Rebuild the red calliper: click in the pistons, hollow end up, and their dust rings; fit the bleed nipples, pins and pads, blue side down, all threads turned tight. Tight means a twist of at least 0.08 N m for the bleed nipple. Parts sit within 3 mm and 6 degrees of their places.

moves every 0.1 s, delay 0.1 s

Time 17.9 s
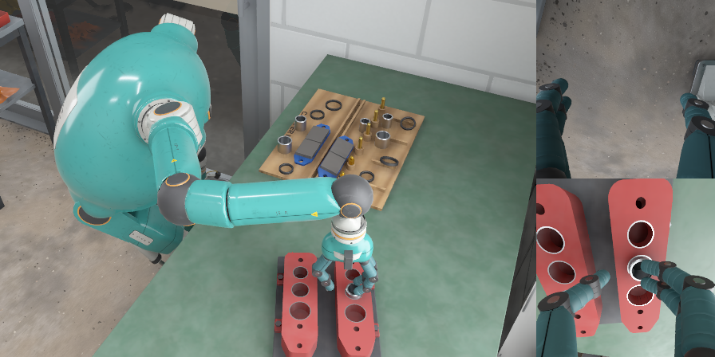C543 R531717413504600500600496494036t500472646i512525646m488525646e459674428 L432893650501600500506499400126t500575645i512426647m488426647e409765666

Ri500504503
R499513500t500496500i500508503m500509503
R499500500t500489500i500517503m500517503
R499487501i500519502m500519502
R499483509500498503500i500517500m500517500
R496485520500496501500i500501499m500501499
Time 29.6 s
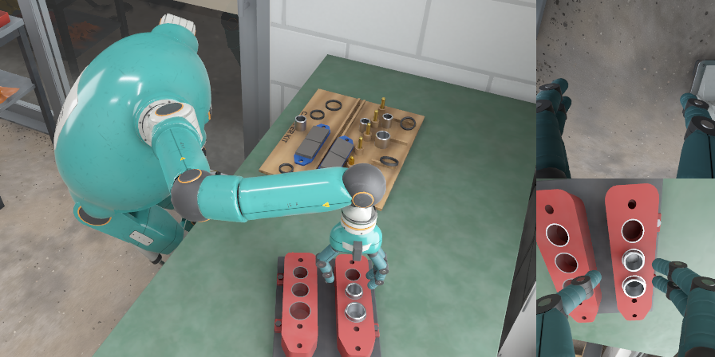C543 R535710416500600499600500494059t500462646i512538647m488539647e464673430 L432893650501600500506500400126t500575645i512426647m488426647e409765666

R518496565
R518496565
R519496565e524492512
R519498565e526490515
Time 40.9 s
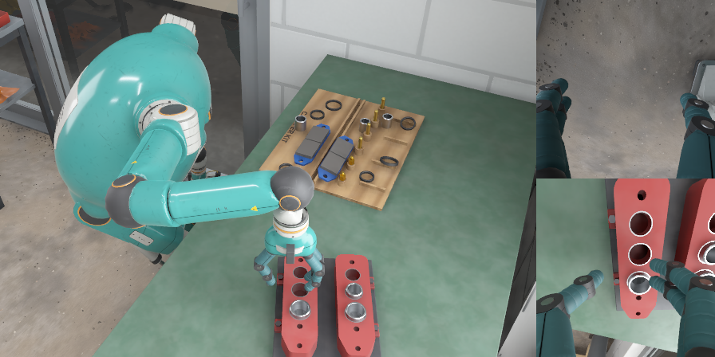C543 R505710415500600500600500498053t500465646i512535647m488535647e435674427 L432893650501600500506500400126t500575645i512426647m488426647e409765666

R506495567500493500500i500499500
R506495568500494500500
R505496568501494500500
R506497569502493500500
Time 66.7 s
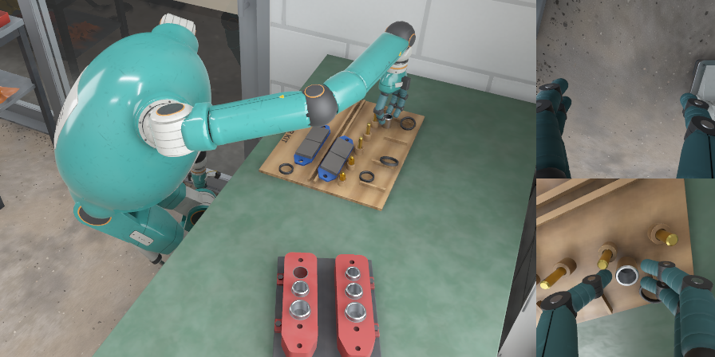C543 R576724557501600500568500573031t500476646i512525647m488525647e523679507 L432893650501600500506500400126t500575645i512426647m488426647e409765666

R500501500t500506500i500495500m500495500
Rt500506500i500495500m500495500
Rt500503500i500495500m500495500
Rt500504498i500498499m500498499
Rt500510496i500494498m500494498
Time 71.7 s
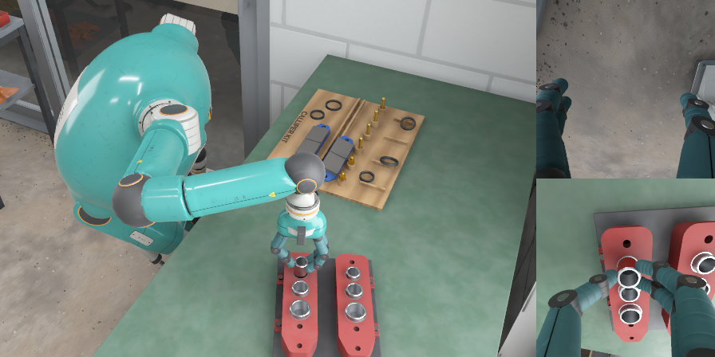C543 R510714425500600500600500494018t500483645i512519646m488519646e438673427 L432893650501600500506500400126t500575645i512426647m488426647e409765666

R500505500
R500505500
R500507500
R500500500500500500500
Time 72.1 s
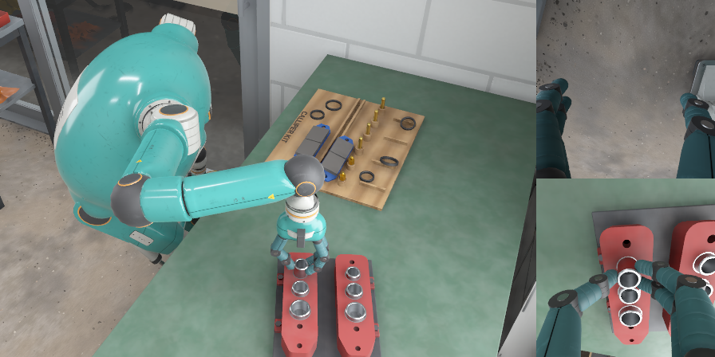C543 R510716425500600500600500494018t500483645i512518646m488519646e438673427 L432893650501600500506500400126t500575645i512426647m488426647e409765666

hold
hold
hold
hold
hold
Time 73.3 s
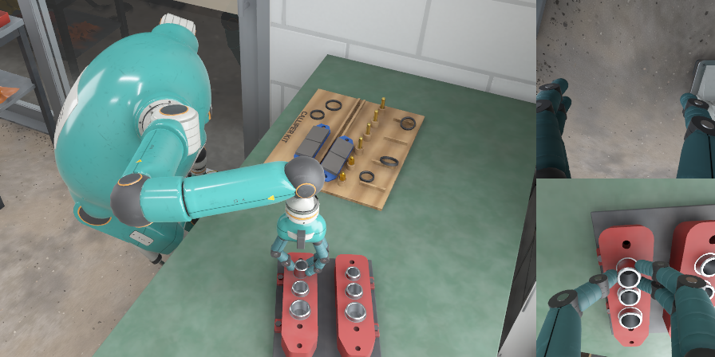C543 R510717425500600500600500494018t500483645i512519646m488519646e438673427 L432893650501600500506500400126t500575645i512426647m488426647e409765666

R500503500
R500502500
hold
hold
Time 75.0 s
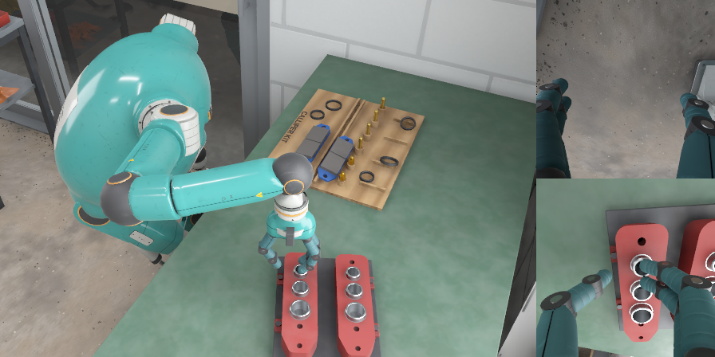C543 R506714425500600500600500494032t500475646i512524646m488524647e433673428 L432893650501600500506500400126t500575645i512426647m488426647e409765666

R500514500
R500516500m500502501
Ri500503502m500503502
R498514500i500504503m500504503
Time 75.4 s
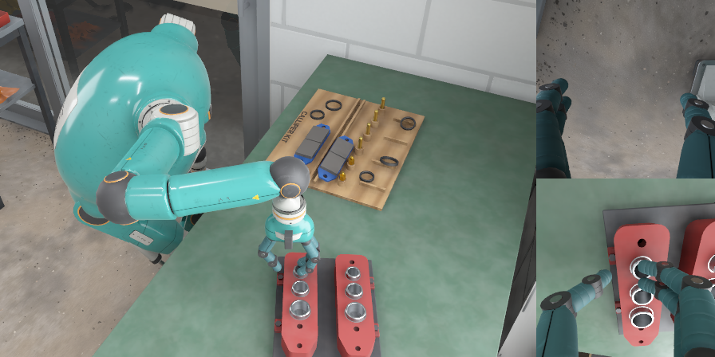C543 R506717425503600499600497494030t500475646i512522644m488522644e431673428 L432893650501600500506500400126t500575645i512426647m488426647e409765666

Ri500504504m500504504
Ri500505504m500505504
R498513500i500505504m500505504
R499505500500500502500i500506504m500506504
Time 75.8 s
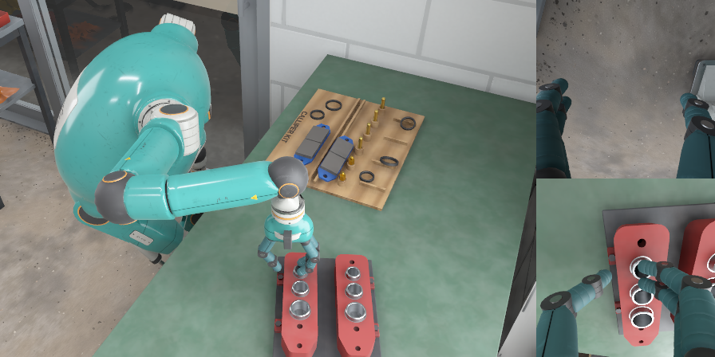C543 R506717425504600499600496493030t500475646i512522645m488522645e431673428 L432894650501600500506499400126t500575645i512426647m488426647e409765666

R500496500500500501500i500506504m500506504e502503499
R502491500
R502489500i500502501m500502501
Ri500498498m500498498
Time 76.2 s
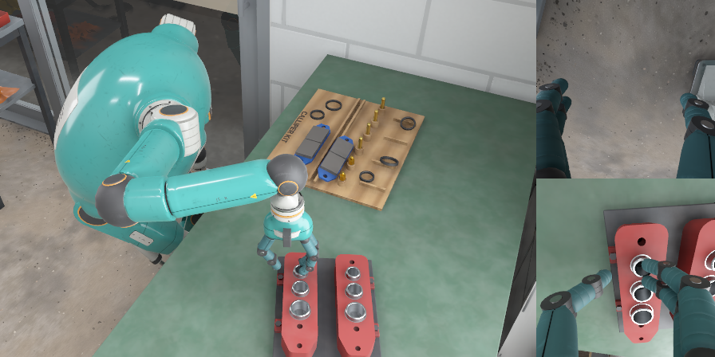C543 R506715425503600499600497493035t500475646i512528649m488528649e431674428 L432893650501600500506500400126t500575645i512426647m488426647e409765666

R500498500500500500500i500497498m500497498
hold
Rm500499499
Rt500499500
Rt500492502i500507502m500507502
Rt500476504i500523504m500523504
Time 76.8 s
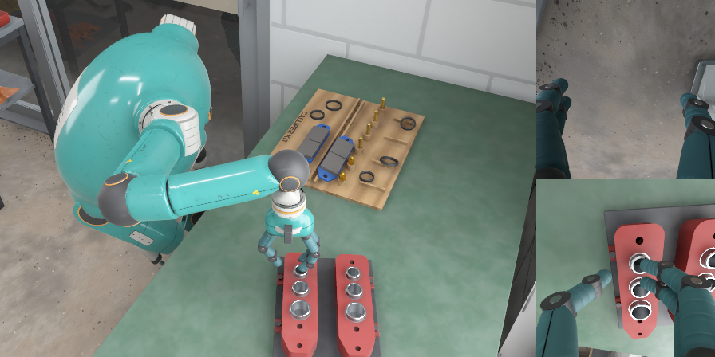C543 R506713425503600499600497493034t500474646i512525647m488525647e432674428 L432893650501600500506500400126t500575645i512426647m488426647e409765666

Rt500464503i500536502m500538502
Rt500461498i500536498m500539498
Rt500475496i500528496m500528496
Rt500485495
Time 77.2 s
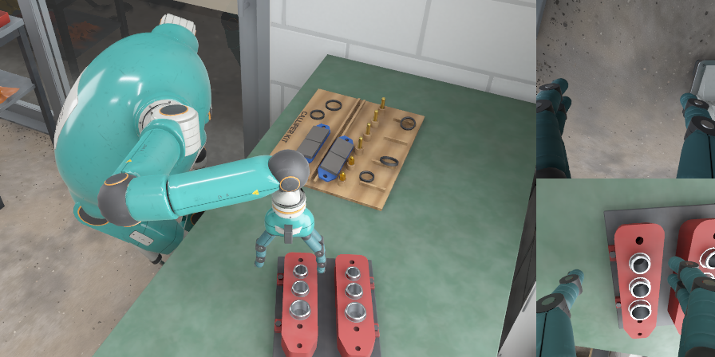C543 R506713425503600499600497493113t500434649i512563649m488565649e432674428 L432893650501600500506500400126t500575645i512426647m488426647e409765666

Rt500494498i500507498m500505498
hold
hold
R504499506t500506500i500495500m500496500
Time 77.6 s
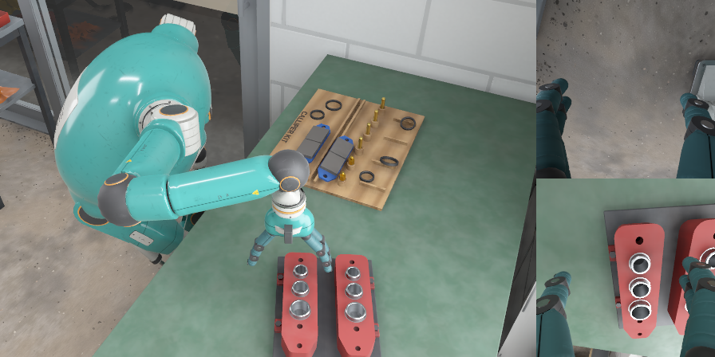C543 R506713425503600499600497493126t500425646i512574647m488574647e432674428 L432893650501600500506500400126t500575645i512426647m488426647e409765666

R508498514t500512500i500488500m500488500
R516497526t500511500m500488500
R522496536t500509499i500490499m500489499
R526495542t500507499i500490499m500489499
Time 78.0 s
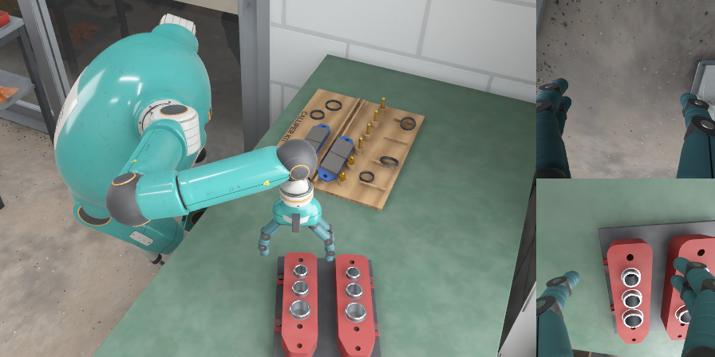C543 R511712433503600499600497493108t500437646i512562647m488561647e436673427 L432893650501600500506500400126t500575645i512426647m488426647e409765666

R527495543500500501500t500506500i500489500m500489500
R528497544t500506500i500488500m500488500
R528498545t500507500i500488497m500487495
R527498545501499500500t500508500i500488493m500488491
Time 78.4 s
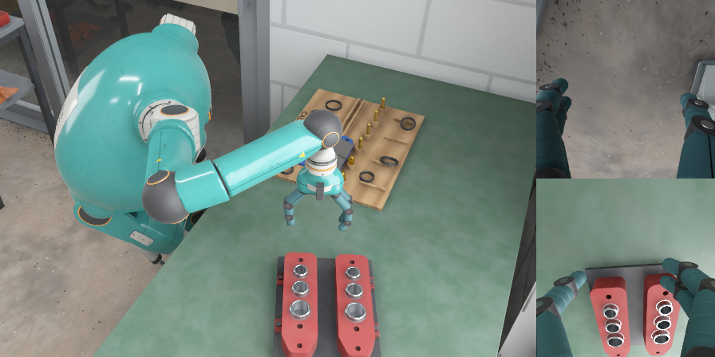C543 R522710451502600499600498493086t500445646i512548647m488547646e452672428 L432893650501600500506500400126t500575645i512426647m488426647e409765666

R527499544t500508500i500487486m500487485
R527500544t500508497i500488487m500490489
R527502544t500509493i500497493m500496493e543499517
R528503544500500500500t500509490i500497497m500498498e542498520
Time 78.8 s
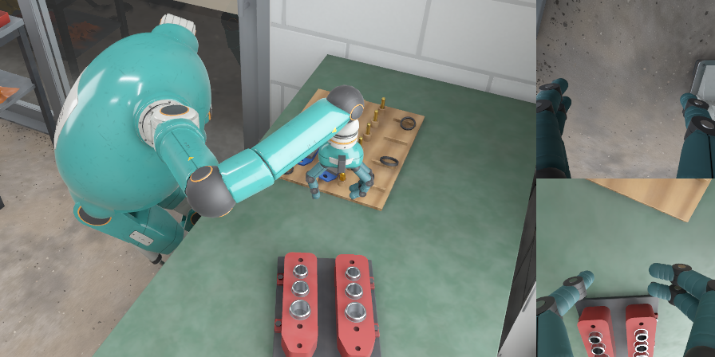C543 R533710468502600500600498494061t500454645i512532634m488532633e471673432 L432893650501600500506500400126t500575645i512426647m488426647e409765666

R528504544t500513487
R527506544500500501500t500514495i500495498m500494499
R527506544t500498502i500499500m500499500
R526506543t500497499
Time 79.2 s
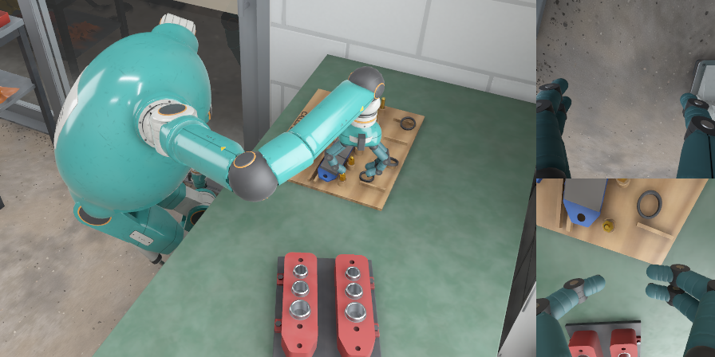C543 R546712489500600499600500494041t500470633i512529630m488528630e489673442 L432893650501600500506500400126t500575645i512426647m488426647e409765666

R524506539t500499495i500501500
R518509529t500503495i500500499
R511512519501500500500t500509497i500492497m500492497e512502513
R505509508t500501499i500501500m500501500e504500505
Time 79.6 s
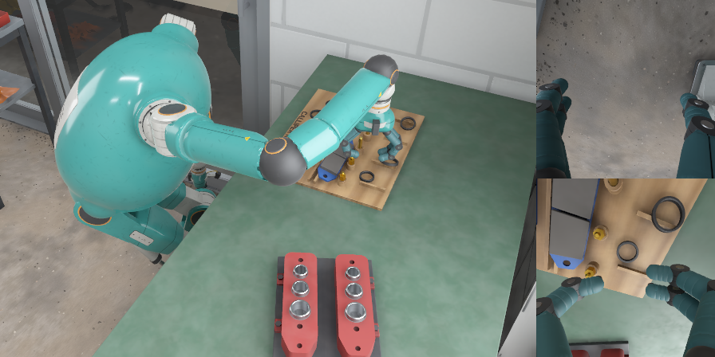C543 R556716504500600499600500494043t500469630i512529630m488529630e503674453 L432893650501600500506500400126t500575645i512426647m488426647e409765666

Rt500499500i500502501
hold
R500499500
R500501500
R500509500
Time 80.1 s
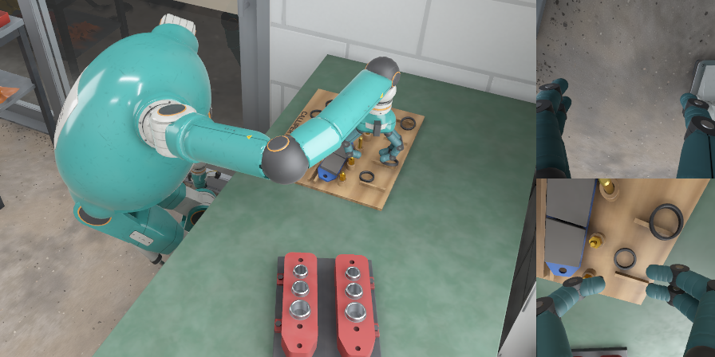C543 R556717505500600500600500494042t500470630i512529631m488529630e504674455 L432893650501600500506500400126t500575645i512426647m488426647e409765666

R500517500
R500523499
R500526499
R499524500
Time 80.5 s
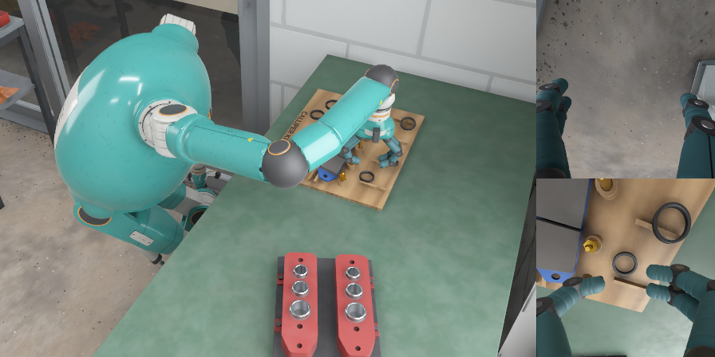C543 R556722505500600500600500494043t500469630i512529631m488530630e504677454 L432893650501600500506500400126t500575645i512426647m488426647e409765666

R500519500
R500512500
R500507500
R500503500
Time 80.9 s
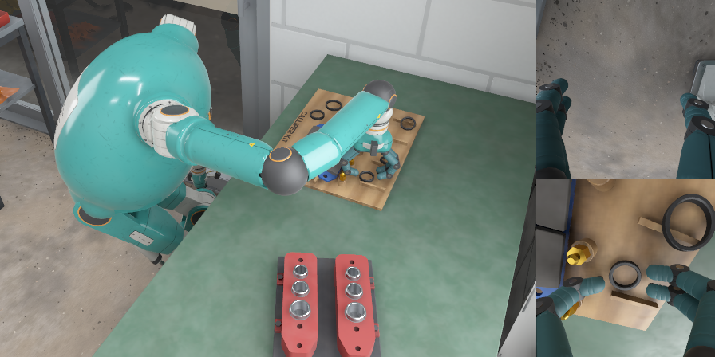C543 R556732505500600500600500494043t500469630i512529631m488530630e504680453 L432893650501600500506500400126t500575645i512426647m488426647e409765666

hold
hold
Rt500506500i500496500m500496500
Ri500495500m500495500
Rt500505500i500495500m500495500
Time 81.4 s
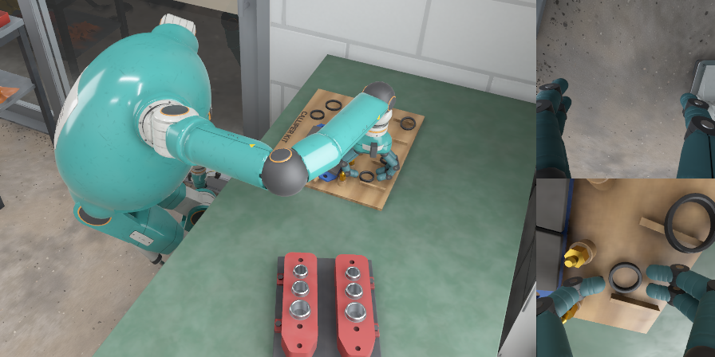C543 R556732505500600500600500494041t500471630i512528631m488529630e504680453 L432893650501600500506500400126t500575645i512426647m488426647e409765666

Rt500503500i500495500m500495500
Ri500495500m500495500
Rt500502500i500495500m500495500
Rt500498500i500499500m500495500
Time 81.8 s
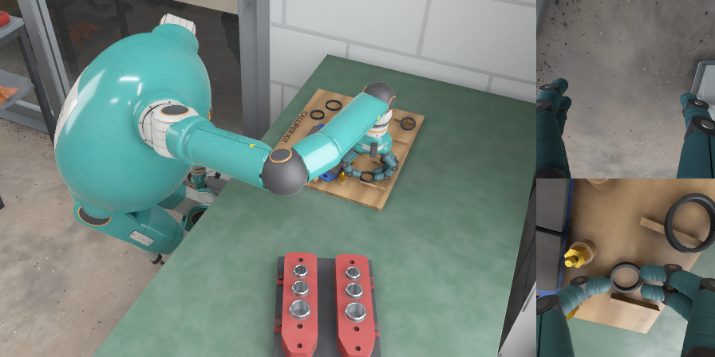C543 R556732505500600500600500494029t500476630i512522631m488523630e504680453 L432893650501600500506500400126t500575645i512426647m488426647e409765666

Rt500499499m500499500
Rt500502498i500498499m500499499
Rt500502499
Rt500503499i500497499m500498499
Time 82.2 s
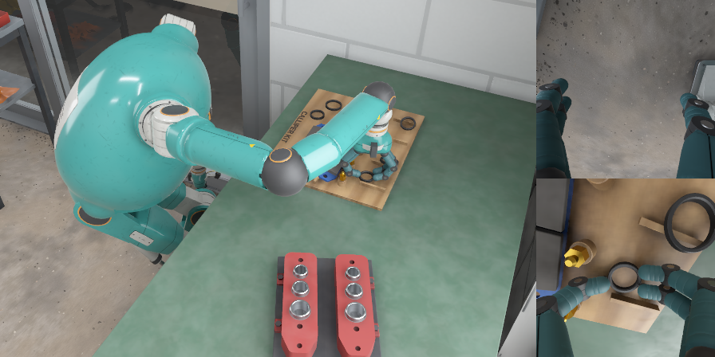C543 R556732505500600500600500494029t500475629i512521631m488520631e504680453 L432893650501600500506500400126t500575645i512426647m488426647e409765666

hold
hold
R500493500
R500485500
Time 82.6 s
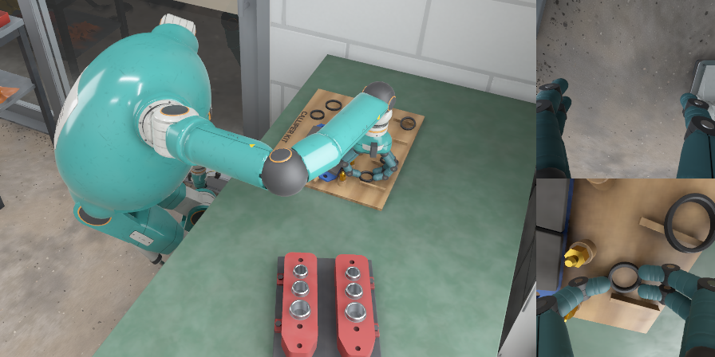C543 R556732505500600500600500494028t500475629i512521631m488520630e504680453 L432893650501600500506500400126t500575645i512426647m488426647e409765666

R500477500
R499473497
R496469485e492487495
R493468471e484486487
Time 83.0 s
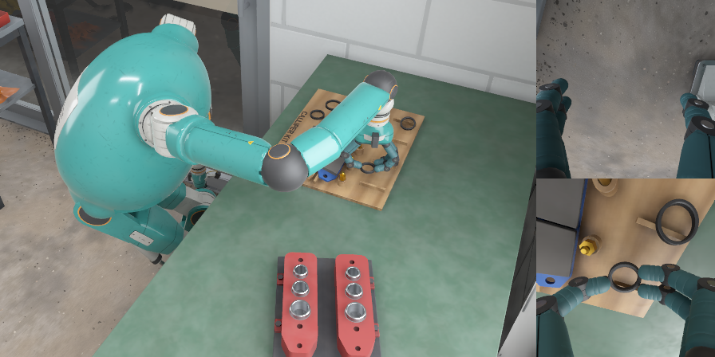C543 R556724505500600500600500494028t500475629i512521631m488520630e504677453 L432893650501600500506500400126t500575645i512426647m488426647e409765666

R490476454e474490477
R487486441
R485493434
R485496434
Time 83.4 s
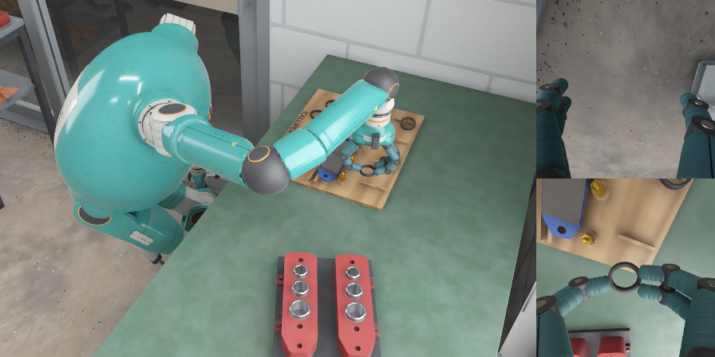C543 R552713486500600500600500494028t500475629i512521631m488520630e493673444 L432893650501600500506500400126t500575645i512426647m488426647e409765666

R485498434499500500500
R485500434
R485503433
R486505434
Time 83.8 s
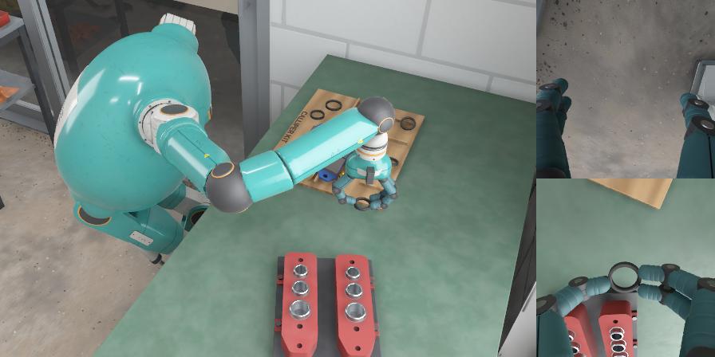C543 R545712458500600500600500494028t500475629i512521631m488520630e477674434 L432893650501600500506500400126t500575645i512426647m488426647e409765666

R486506436
R487507441
R490510455
R493512472
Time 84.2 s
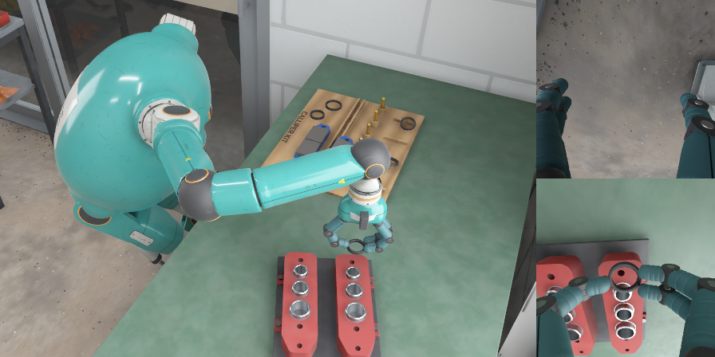C543 R539714431501600500600500494028t500475629i512521631m488520630e466674430 L432893650501600500506500400126t500575645i512426647m488426647e409765666

R497508487
R499503496
hold
hold
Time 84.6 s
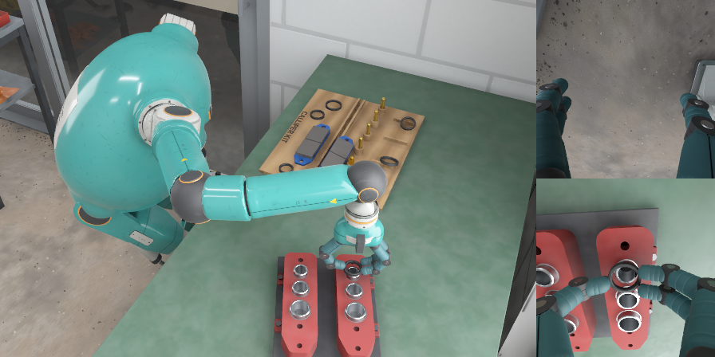C543 R537718423500600500600500494028t500475629i512521631m488520630e464674429 L432893650501600500506500400126t500575645i512426647m488426647e409765666

R501501500
R502502500
R502504500
R501505500
R500505500
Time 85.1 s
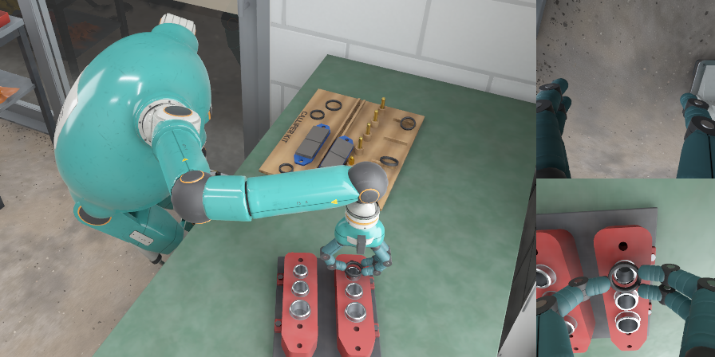C543 R537719423501600500600499494028t500475629i512521631m488520630e464674429 L432893650501600500506500400126t500575645i512426647m488426647e409765666

R500505500
R500504500
hold
hold
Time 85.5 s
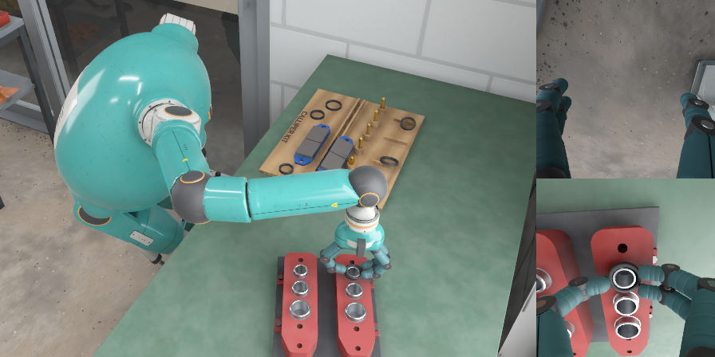C543 R538721423500600500600500494028t500475629i512521631m488520630e464674429 L432893650501600500506500400126t500575645i512426647m488426647e409765666

hold
R500500501500499500500t500509497i500493497m500494498
R500500500500498500500t500516492i500487493m500488495
R500500500500499501500t500522487i500481490m500483491
R500501500500501501500t500522486m500482491
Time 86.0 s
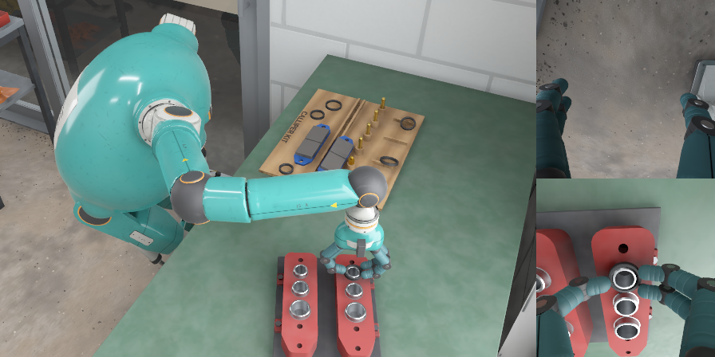C543 R537721423500600500600500496028t500475630i512521631m488520630e464674429 L432893650501600500506500400126t500575645i512426647m488426647e409765666

R501506500500502500500t500523486i500480490
R500511500t500524485m500482491
R500514500
R500517500
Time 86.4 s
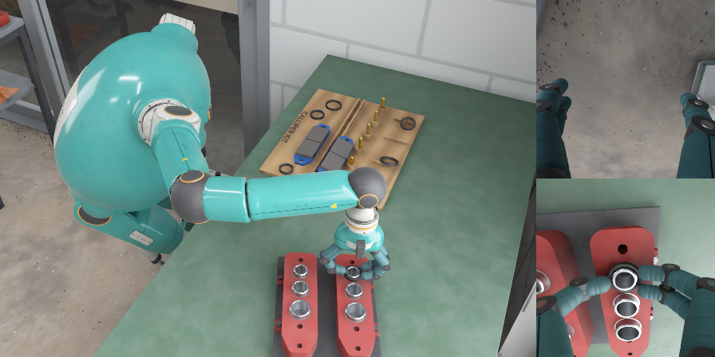C543 R537722423501600500600499494028t500476630i512521631m488520630e464674429 L432893650501600500506500400126t500575645i512426647m488426647e409765666

R500517500
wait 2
R501512500t500512495i500489496m500490496
R501508500t500500501i500499500m500499500
R501504501t500498500i500501500m500501500
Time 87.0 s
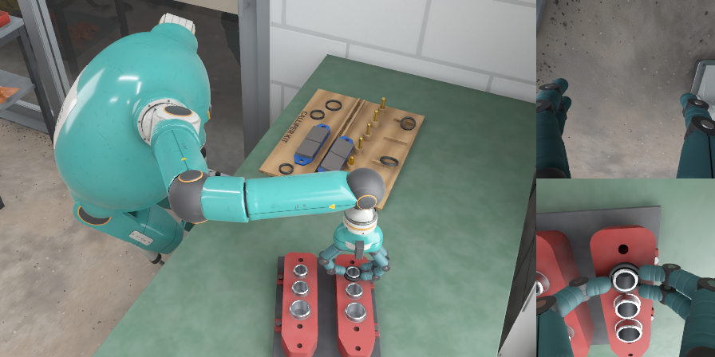C543 R537722423501600500600499494028t500476629i512521630m488521630e464674429 L432894650501600500506499400126t500575645i512426647m488426647e409765666

R501499501t500497500i500503500m500503500
R501492501t500496500i500505500m500505500
R499485501t500494500i500508500m500508500
R496481509t500496500i500506500
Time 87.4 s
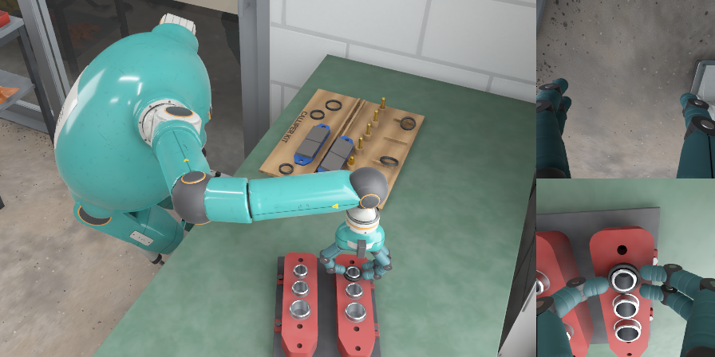C543 R538721423500600500600500494034t500473629i512524631m488523630e464674429 L432893650501600500506500400126t500575645i512426647m488426647e409765666

R493480519500501500500t500498501
R488485536500502500500t500500501
R483490551500503500500
R479493561500504500500
